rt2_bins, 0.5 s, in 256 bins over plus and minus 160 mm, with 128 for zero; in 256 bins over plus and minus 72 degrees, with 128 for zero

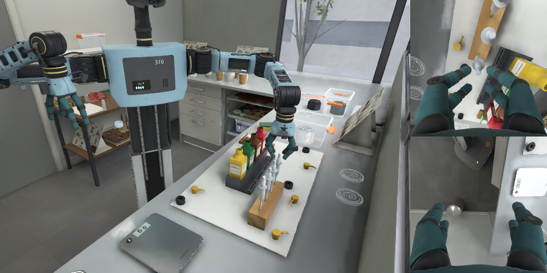R 280 -300 364, 0 0 -100, 83 56 0, 112, tips 19 -66 131, 19 66 131, -19 66 131, -19 -66 131. L 481 377 195, 0 0 -100, -59 -80 0, 24, tips 19 21 131, 19 -20 130, -19 -20 130, -19 20 130. Base. Camera 1114 -191 667, -82 35 -45, 39 92 0

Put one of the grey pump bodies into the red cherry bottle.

0 128 128 128 128 128 128 0 128 128 128 128 128 128 128 128 128 128 128 128 128 128 123 128 128 128 217 128 125 128 128 133 127 128 132 127 128 124 127 128 128 128
